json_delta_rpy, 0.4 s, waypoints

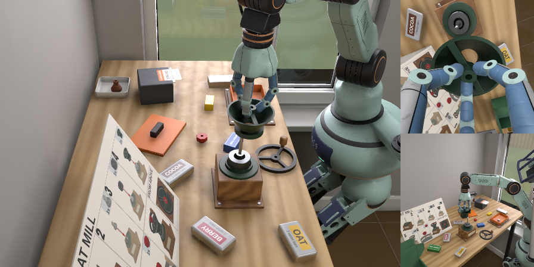R 434 319 285, -1 0 -100, -48 88 1, 16, tips 0 -14 146, 15 8 146, -14 7 147. Base. Camera 725 1061 792, -19 -78 -59, -98 22 3

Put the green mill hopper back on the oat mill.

{"arm": {"position": {"x": -4.1, "y": -50.5, "z": -42.7}, "rotation": {"roll": -0.1, "pitch": 0.3, "yaw": -6.0}, "grip": 0.01, "thumb": {"thumb_x": 0.0, "thumb_y": 11.6, "thumb_z": -5.9}, "index": {"index_x": -16.8, "index_y": -8.8, "index_z": -8.9}, "middle": {"middle_x": 17.9, "middle_y": -8.1, "middle_z": -10.0}}, "base": {"forward": -0.1, "left": 0.1, "turn_left": 0.0}}
